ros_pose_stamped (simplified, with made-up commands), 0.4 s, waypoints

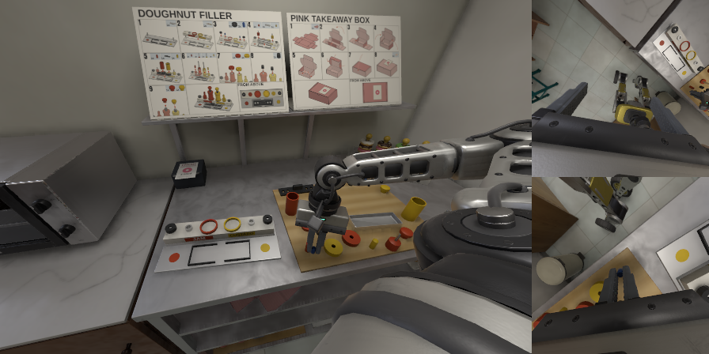R 242 -312 71, -13 16 -98, 78 62 0, 10. L 330 200 468, 0 0 -100, 0 -100 0, 110. Base. Head -38 36. Camera 109 -53 485, 64 -49 -59, -61 -79 0
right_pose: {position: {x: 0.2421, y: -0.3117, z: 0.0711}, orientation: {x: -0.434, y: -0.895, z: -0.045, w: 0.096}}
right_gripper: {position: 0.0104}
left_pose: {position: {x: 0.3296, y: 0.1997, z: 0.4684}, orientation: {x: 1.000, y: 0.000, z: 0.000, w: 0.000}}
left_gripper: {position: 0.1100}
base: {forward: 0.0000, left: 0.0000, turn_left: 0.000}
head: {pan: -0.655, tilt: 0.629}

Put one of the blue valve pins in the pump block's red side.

right_pose: {position: {x: 0.3520, y: -0.2181, z: 0.0876}, orientation: {x: -0.553, y: -0.826, z: -0.059, w: 0.090}}
right_gripper: {position: 0.0004}
left_pose: {position: {x: 0.3301, y: 0.1997, z: 0.4683}, orientation: {x: 1.000, y: 0.000, z: 0.000, w: 0.000}}
head: {pan: -0.654, tilt: 0.628}
